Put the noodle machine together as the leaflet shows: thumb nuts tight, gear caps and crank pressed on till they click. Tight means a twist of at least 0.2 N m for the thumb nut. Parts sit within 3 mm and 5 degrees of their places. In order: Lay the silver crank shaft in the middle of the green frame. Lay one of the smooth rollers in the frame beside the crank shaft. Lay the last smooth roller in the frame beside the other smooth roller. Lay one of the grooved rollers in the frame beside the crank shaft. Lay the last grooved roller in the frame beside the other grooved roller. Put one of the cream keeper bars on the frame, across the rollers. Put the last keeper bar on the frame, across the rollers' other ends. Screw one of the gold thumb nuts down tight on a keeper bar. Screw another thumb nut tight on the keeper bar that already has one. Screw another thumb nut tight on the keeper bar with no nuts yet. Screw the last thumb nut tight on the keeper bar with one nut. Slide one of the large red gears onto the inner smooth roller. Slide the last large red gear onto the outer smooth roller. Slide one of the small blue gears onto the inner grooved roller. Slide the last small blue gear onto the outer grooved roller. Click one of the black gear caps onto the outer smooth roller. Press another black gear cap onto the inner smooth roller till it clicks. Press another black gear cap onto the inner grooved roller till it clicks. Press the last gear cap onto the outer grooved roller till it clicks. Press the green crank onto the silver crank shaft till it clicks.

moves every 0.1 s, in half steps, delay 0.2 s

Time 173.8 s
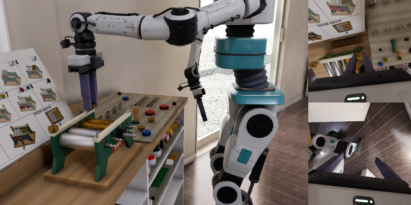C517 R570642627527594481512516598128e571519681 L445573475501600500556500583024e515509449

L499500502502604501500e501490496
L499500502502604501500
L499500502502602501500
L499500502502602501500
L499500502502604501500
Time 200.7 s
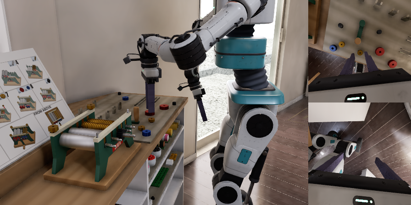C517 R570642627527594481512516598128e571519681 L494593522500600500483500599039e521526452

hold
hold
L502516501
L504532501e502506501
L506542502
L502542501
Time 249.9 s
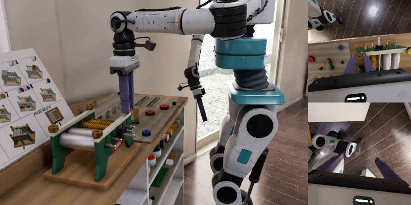C517 R570642627527594481512516598128e571519681 L476573464500600500470500405032e541504426

L499500497500398500500
L501500498501396498500
L500500500500396500500e501494498
L500500500498396499500
L500500500498398499500
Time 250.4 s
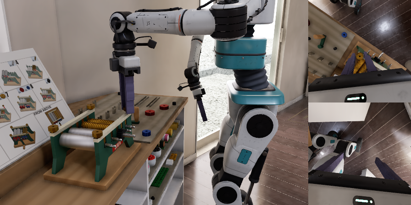C517 R570642627527594481512516598128e571519681 L476573464500600501548501412033e541504426

L500500500500398500500
L500500500500396500500
L501500498500396500500
L500500500500398500500
L500500500500398500500
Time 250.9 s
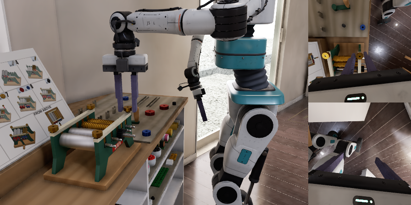C517 R570642627527594481512516598128e571519681 L476573464500600500600500492033e541504426

L500500500501396498500
L500500500501396498500
L500500500498396499500
L500500500498398499500e497496501
L501500503500398500500
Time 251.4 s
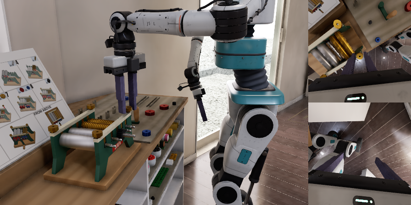C517 R570642627527594481512516598128e571519681 L476573464500600501562499579033e541505426

L500500500500396500500
L500502500500396500500
L500500500500396500500
L500500500501398498500
L500500500501398498500
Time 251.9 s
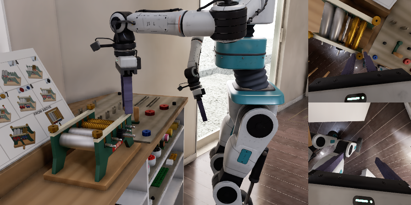C517 R570642627527594481512516598128e571519681 L476573464500600500459500591033e541505427

L500500500500396500500
L500500500500396500500
L500500500500398500500
L500500500500398500500e501496498
L500500500500396500500
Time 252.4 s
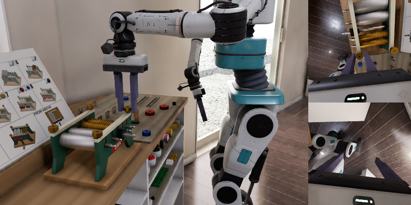C517 R570642627527594481512516598128e571519681 L476573464500600501403500525033e541506427

L500500500500402500481
L500500500500438500500
L500500500500474500500
hold
L500500500500498500500
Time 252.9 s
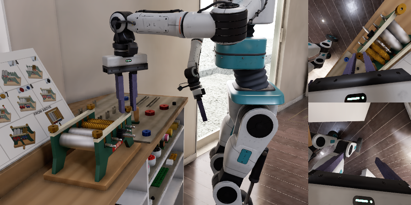C517 R570642627527594481512516598128e571519681 L476573464500600501413500450026e541506427

hold
hold
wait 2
L500500500500544500500
L500500500500588500500
L500500500500602500500
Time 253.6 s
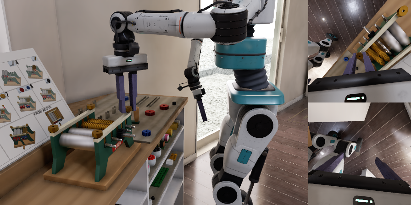C517 R570642627527594481512516598128e571519681 L476573464500600501412500452025e541506427

L500500500500604500500
L500500500500604500500
L500500500500604500500
L500500500502604501500
L499500502502602501500e498490499
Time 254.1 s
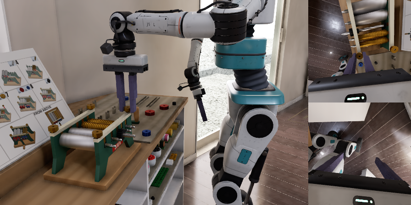C517 R570642627527594481512516598128e571519681 L476573464501600500411500547025e541506427

L499500502502602501500
L499500502502604501500
L499500502502604501500
L499500502502604501500
L499500502502604501500
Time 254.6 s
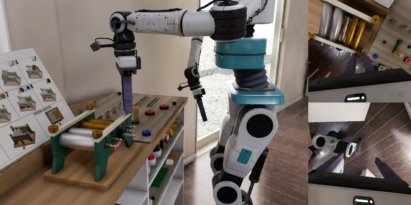C517 R570642627527594481512516598128e571519681 L476573464501600500490500600025e541505427

L499500502502604501500
L499500502502602501500
L499500502502602501500
L499500502502604501500
L499500502503604499500
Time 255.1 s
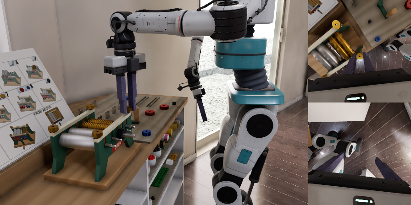C517 R570642627527594481512516598128e571519681 L476573464500600500578500563025e541505426

L499500502503604499500
L499500502500604500500e498492499
L499500502500602500500
L499500502502602501500
L499500502502604501500
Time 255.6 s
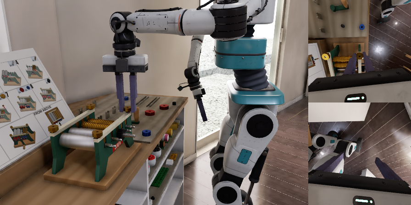C517 R570642627527594481512516598128e571519681 L476573464500600500592500460025e541504426

L499500502500604500500
L499500502502604501500
L499500502502604501500
L500500500502602501500
L499500502502596501510
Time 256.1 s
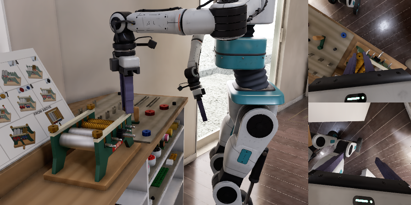C517 R570642627527594481512516598128e571519681 L476573464500600500527500404025e541504426

L499500502500564500508
L499500502501520498500
L500500500502464501500
L500500500502418501500
L501500498500398500500e501494498
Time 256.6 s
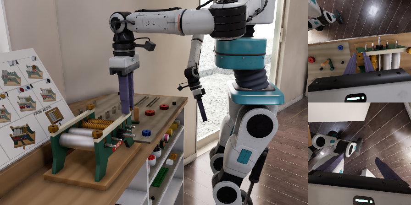C517 R570642627527594481512516598128e571519681 L476573464500600500481500402033e541504426

L501500498499396497500
L500500500500396500500
L500502500500396500500
L500500500500398500500
L500500500498398499500
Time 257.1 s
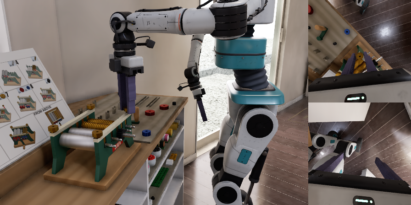C517 R570642627527594481512516598128e571519681 L476573464500600501571500430033e541504426

L500500500499396497500
L500500500500396500500
L500500500500398500500
L500500500500398500500
L500500500500396500500
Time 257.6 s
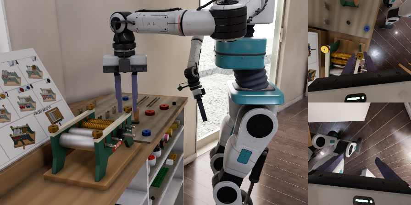C517 R570642627527594481512516598128e571519681 L476573464500600500599500511033e541505426

L500500500500396500500e497496501
L500500500501396498500
L500498500501396498500
L500500500498398499500
L500500500498398499500
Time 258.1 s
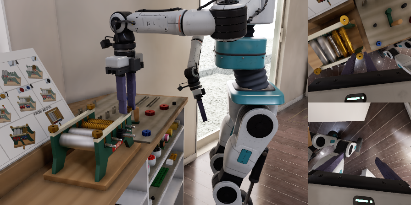C517 R570642627527594481512516598128e571519681 L476573464500600501545499589033e541505426

L502500501500398500500
L500500500500396500500
L500500500500396500500
L500502500500398500500
L500500500500398500500e501494498
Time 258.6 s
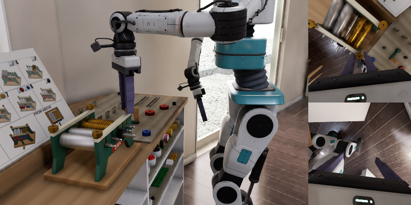C517 R570642627527594481512516598128e571519681 L476573464500600500450500587033e541506427

L500500500500396500500
L500500500500396500500
L500500500500396500500
L500500500500396500500
L500500500500404500481
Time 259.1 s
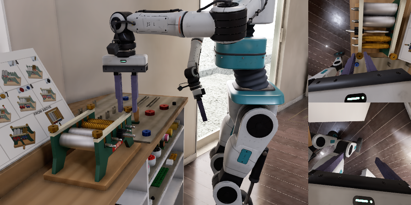C517 R570642627527594481512516598128e571519681 L476573464500600500400500496033e541506427

L500500500500438500500
L500500500500474500500
L500500500500492500500
hold
hold
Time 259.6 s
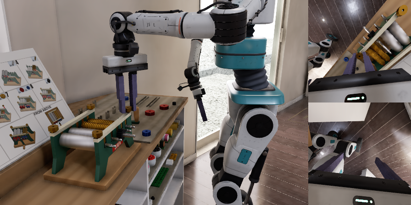C517 R570642627527594481512516598128e571519681 L476573464500600500414500449025e541507427

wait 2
L500500500500544500500
L500500500500588500500
L500500500500602500500
L500500500502604501500
L500500500502604501500
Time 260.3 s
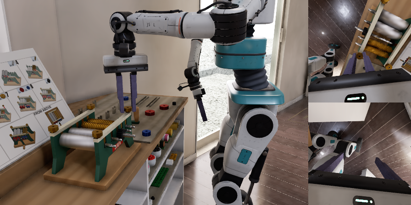C517 R570642627527594481512516598128e571519681 L476573464500600500400500499025e541507427

L500500500500602500500
L500500500500602500500e498492499
L499500502502604501500
L499500502502604501500
L499500502502604501500
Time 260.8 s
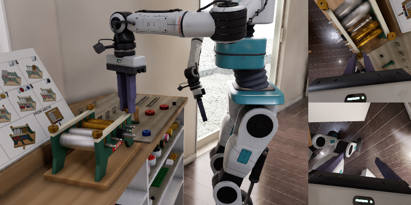C517 R570642627527594481512516598128e571519681 L476573464501600500444500583025e541505427

L499500502502604501500
L499500502502604501500
L499500502502604501500
L499500502502602501500
L499500502502602501500
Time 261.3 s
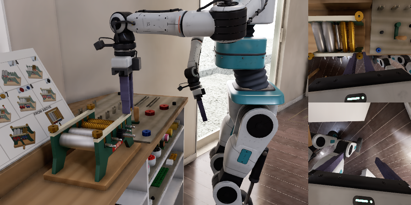C517 R570642627527594481512516598128e571519681 L476573464500600500530500596025e541505427

L499500502502604501500
L499500502502604501500
L499500502500604500500e498492499
L499500502500604500500
L499500502501602498500
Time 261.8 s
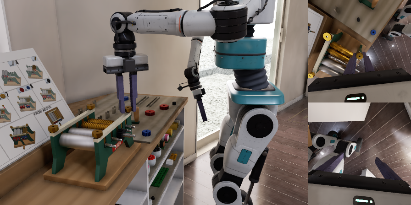C517 R570642627527594481512516598128e571519681 L476573464500600500596500528025e541505426

L499500502501602498500
L499500502502604501500
L499500502502604501500
L499500502502604501500
L499500502502604501500
